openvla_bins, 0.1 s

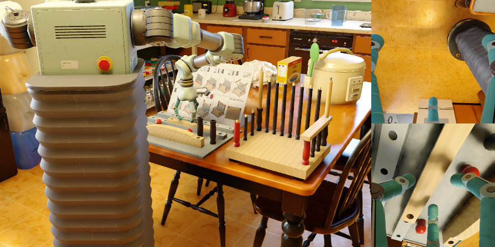R 14 -29 1829, 5 93 36, -62 32 -72, 58, tips 0 -38 147, 32 18 146, -32 18 146. L -547 -400 1736, 2 93 36, 100 -1 -2, 142, tips 0 82 147, 71 -41 147, -71 -41 147. Base. Camera 712, -2 -93 -36

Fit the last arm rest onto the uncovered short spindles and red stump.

128 130 128 128 126 129 107 128 128 128 128 128 128 128 128 128 128 128 128 128 128 128 255 128 128 128 128 128 128 128 128 128 128 128 128
